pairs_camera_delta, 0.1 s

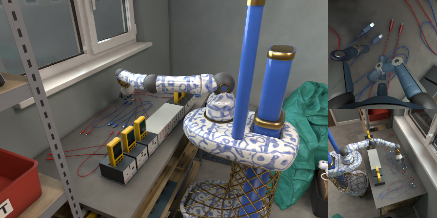R -227 -75 1603, 13 54 84, 99 -9 -9, 28, tips 0 -41 142, -18 -10 95, -4 2 144. Base. Camera 1501, -4 -88 -47

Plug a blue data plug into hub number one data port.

position x=-1 y=+3 z=+13 grip=-1 thumb thumb_x=+0 thumb_y=+0 thumb_z=+0 index index_x=+0 index_y=+0 index_z=+0 middle middle_x=+0 middle_y=+0 middle_z=+0 | base forward=+0 left=+0 turn_left=+0.0
